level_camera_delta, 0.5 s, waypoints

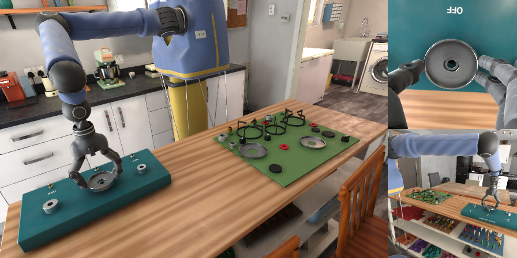R -364 483 590, -1 100 1, 84 0 54, 86, tips 0 -57 177, 15 52 178, -15 51 178. Base. Camera 584, -3 47 88, 100 7 0

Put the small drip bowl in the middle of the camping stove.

R500513500500500500485t500512499i500490499m500488499
